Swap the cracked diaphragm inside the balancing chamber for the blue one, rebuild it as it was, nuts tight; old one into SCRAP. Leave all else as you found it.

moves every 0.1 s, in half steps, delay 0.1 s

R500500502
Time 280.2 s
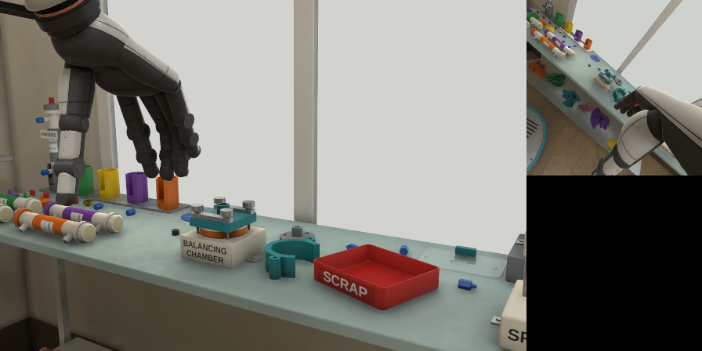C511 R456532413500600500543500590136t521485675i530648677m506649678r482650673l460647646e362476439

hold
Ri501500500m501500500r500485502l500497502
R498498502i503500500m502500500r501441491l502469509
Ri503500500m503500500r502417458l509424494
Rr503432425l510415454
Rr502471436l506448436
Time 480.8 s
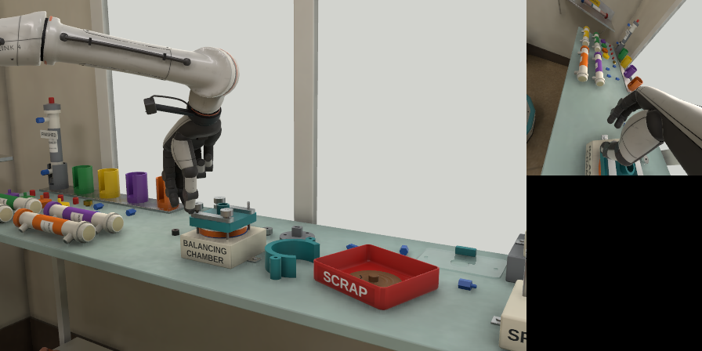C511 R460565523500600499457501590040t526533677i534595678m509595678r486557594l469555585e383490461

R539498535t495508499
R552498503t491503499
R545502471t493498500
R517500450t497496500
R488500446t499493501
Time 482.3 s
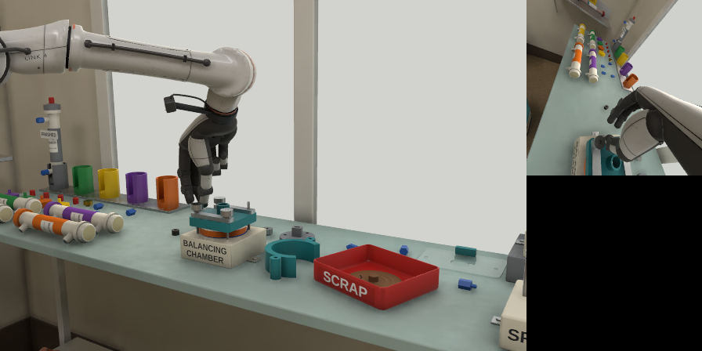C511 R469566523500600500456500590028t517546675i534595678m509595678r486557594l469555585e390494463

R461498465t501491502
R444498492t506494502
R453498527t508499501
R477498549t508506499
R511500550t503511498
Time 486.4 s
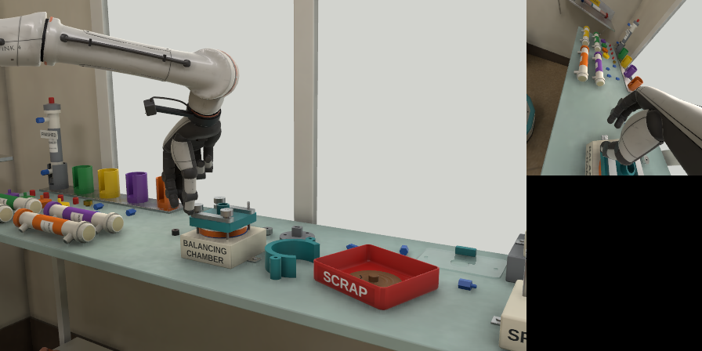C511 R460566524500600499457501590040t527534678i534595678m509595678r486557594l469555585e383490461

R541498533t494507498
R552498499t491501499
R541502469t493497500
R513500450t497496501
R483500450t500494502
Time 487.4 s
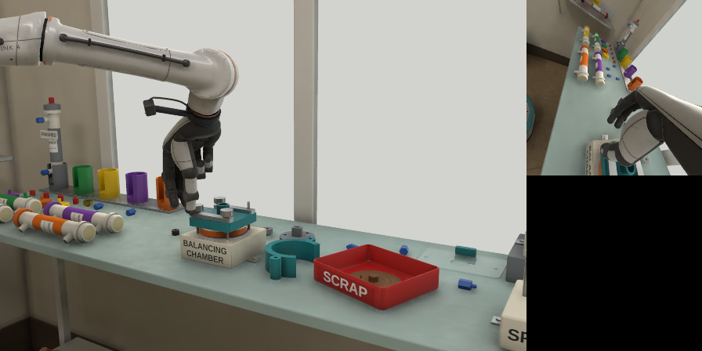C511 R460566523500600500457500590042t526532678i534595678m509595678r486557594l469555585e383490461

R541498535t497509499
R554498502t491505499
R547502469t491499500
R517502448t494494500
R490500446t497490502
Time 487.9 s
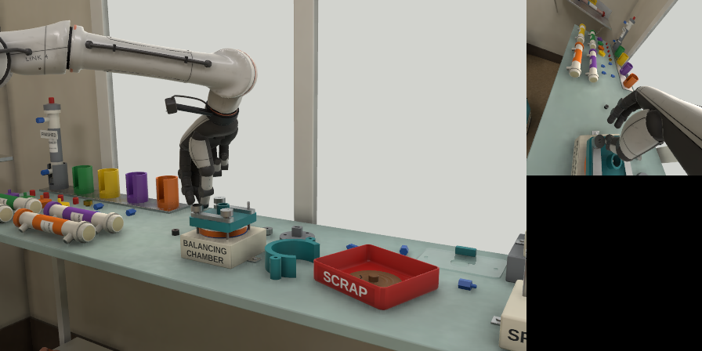C511 R470566524500600500456500590027t519547675i534595678m509595678r486557594l469555585e391494464

R481498465t502492501
R488498486t506495501
Rt504498500
Rt503500500
R494498502t501502500
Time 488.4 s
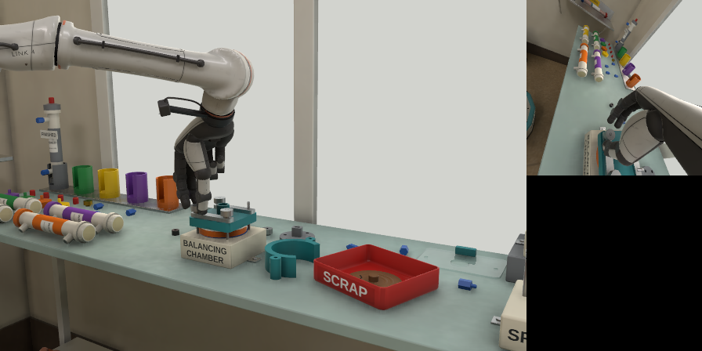C511 R467566518500600500456500590038t521536676i534595678m509595678r486557594l469555585e388492461

R472498503
R452498511
R457496533
R480498553t500506499
R515500552t498507499
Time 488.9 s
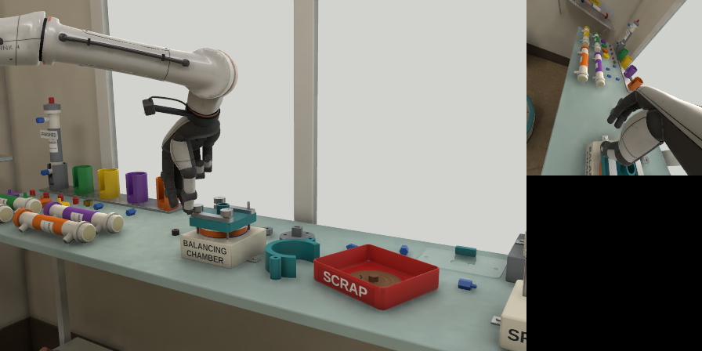C511 R460566524500600500457501590039t525535677i534595678m509595678r486557594l469555585e382490461

R545500533t496506499
R556498500t489505499
R549500467t490499500
R518500446t496496501
R481498447t499496501
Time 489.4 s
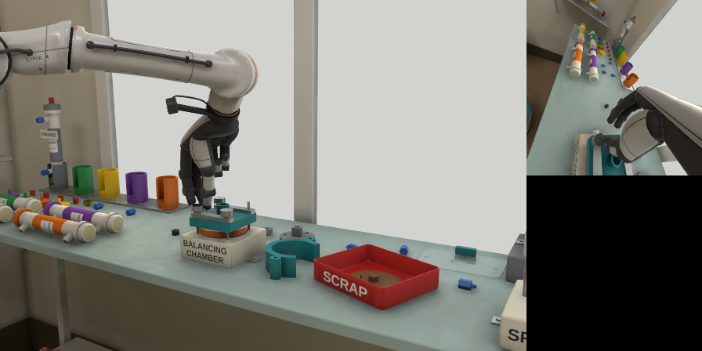C511 R470566522500600500456500590032t517541676i534595678m509595678r486557594l469555585e391494463

R453496471t502496501
R442498500t505498500
R455498533t506502500
R478498555t504506499
R514498554t500509498
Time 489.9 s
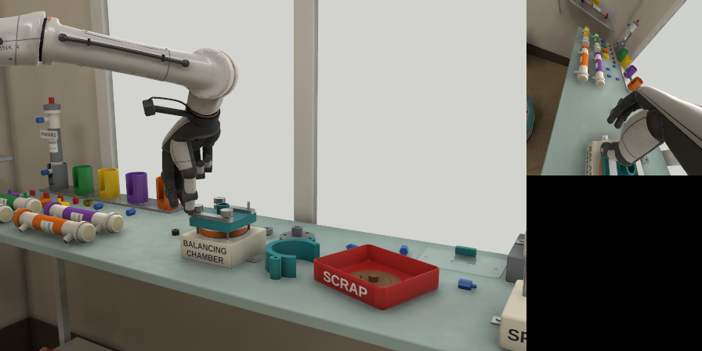C511 R460566522501600500457500590042t524532678i534595678m509595678r486557594l469555585e382490460

R545498537t496509498
R556500504t489510498
R549502469t488501500
R518500446t492496501
R490498442t496493502
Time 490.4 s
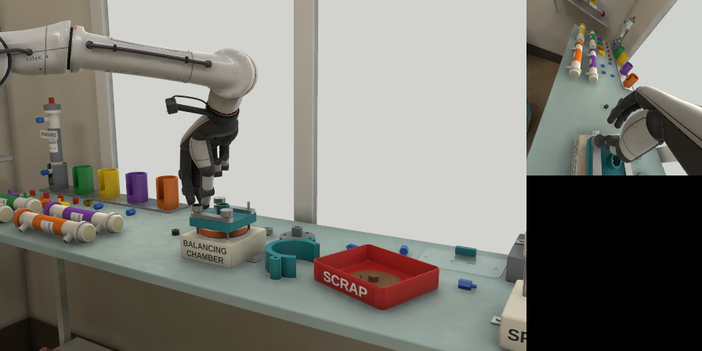C511 R470566522500600500456500590029t517545675i534595678m509595678r486557594l469555585e391494463

R483498458t501493502
R493498478t504496501
R500498492t504498500
hold
Rt502500500
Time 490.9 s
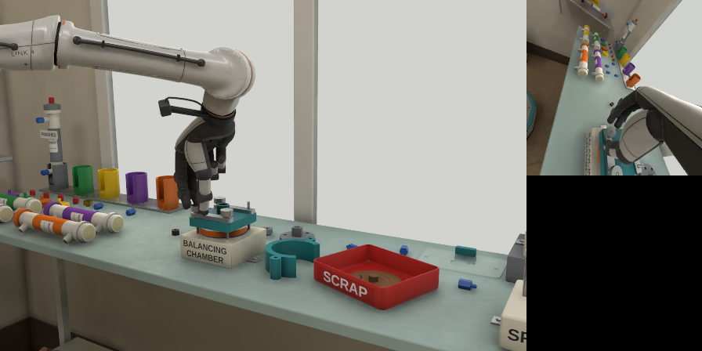C511 R468566516500600500456500590036t520537677i534595678m509595678r486557594l469555585e388492460

hold
Rt501503500i500497500m500497500
Rt501505500i500495500m500495500
Rt500505500i500495500m500495500
Rt500504500i500494500m500495500
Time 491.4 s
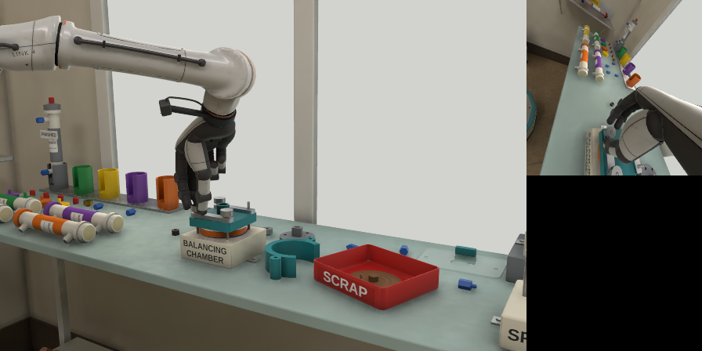C511 R468566516500600500456500590028t521542677i534590678m509591678r486557594l469555585e388493460

Rt500504500i500494500m500495500
Rt500504500i500494500m500495500
Rt500504500i500494500m500495500
Rt500499500i500499500m500495500
Rm500498500
Rt501513497i498492498m499496498r500500498l501500498
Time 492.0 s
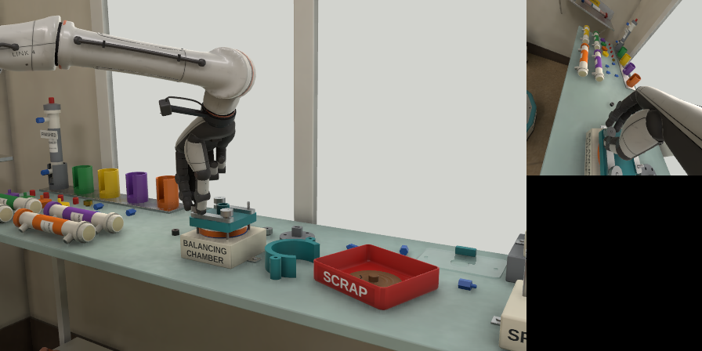C511 R468566516500600500456500590019t521543677i534585679m509584678r486557594l469555585e388493460

Rt502525493i498487496m499491496r500500496l501501496
Ri498487496m499490495r500500496
R500498498500504500500t503523493i497486495m499489495r500500496l501501496
R500498500500526500500r500500496l501501497
R498498500500552500500t503525492i497485495m500488495r500500496l501501497
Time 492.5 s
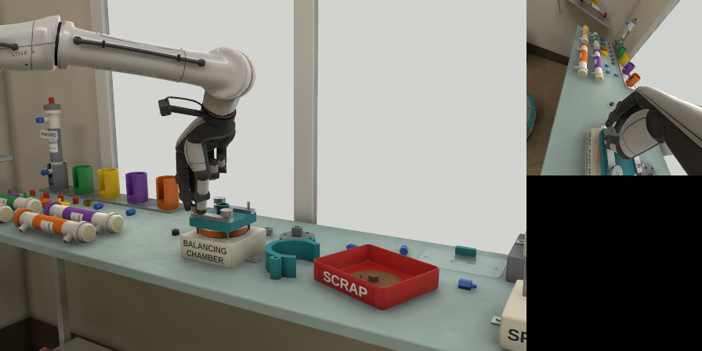C511 R468566516500600500463500593015t520547677i534583679m508583678r486557588l470557579e386492459

R498498498500564498500t504527491r500501496l500501497
R500498498502566498500t506524492i497487495m500488495r499501496l500501497
R500498498502566498500t509525492m499486494r499501496l500501497
R498498500500566496500t510528490i496486495m498485493r499501496l500501497
R498498500500564496500t511531489i496484494m498484492l500501497
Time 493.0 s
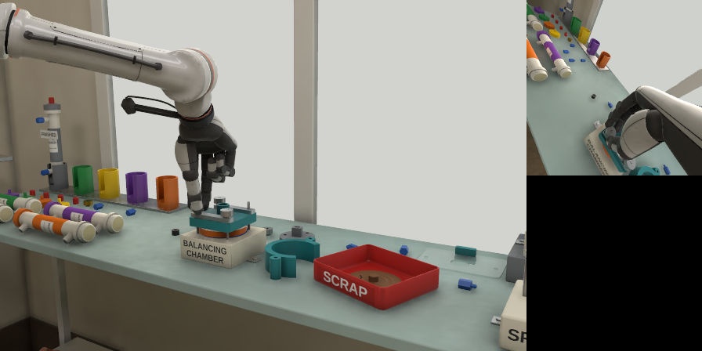C511 R468566516499600500523501597013t515548676i535581678m509583678r486558582l469559574e368485454

R498498500500564496500t513531489r500502498
R500496498500562496500
R500496500500558498500t513530489m500485493r500502499
R502498498500554498500
R502498498498552498500
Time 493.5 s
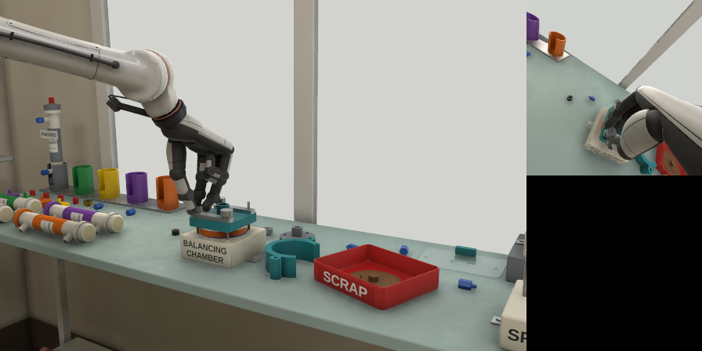C511 R468566516499600500571500571011t516549676i535580678m509583678r486561580l469560572e354483451

R500498498498550498500
R500498498498550498500t515530489m499483492
R502498498500550498500
R502498498500544500500
R502498498498532500500
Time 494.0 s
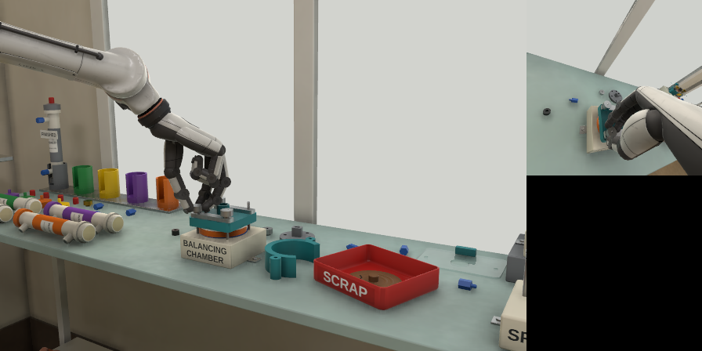C511 R468566517500600501594500534012t515549676i535579678m509584678r486561580l469559572e350483449

R500500498500496500500t517530489i495486494
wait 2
Rt517531489i496485494
hold
Rt514525491i497488495m499486493
Rt505510498i498495499m500494498
Rt499500500i500501500m500501500
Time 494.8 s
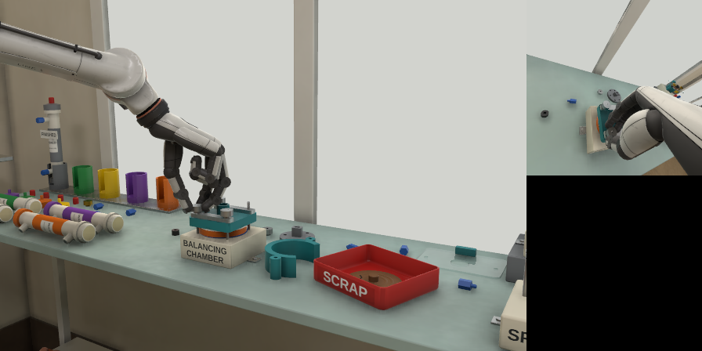C511 R468566517500600501593499537013t517548676i535580678m508584678r486561580l469559572e350483449

Rt499499500i500501500
R500500498t500499500i500502500m500502500
Rt501499500i499502500m500502500
Rt502496500i499506500m500505500r500499501l500499501
Rt504490499i500514499m500509499r500500505l501498505
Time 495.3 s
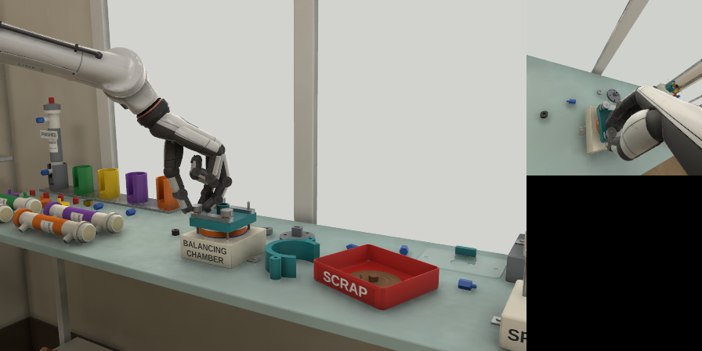C511 R468566517500600501593499536019t516545677i534584678m508587678r486561580l469559572e350483449

Rt504492500i500515499m501509500r500498505l500498504
Rt503496500i500507500m501509501r500496506l501498507
R502498500t501500500m501508501r500498508l500499505
R512476510500496500500t501501500i499498500l500500504
R525452523500490500500m500507502r500501505l500500502
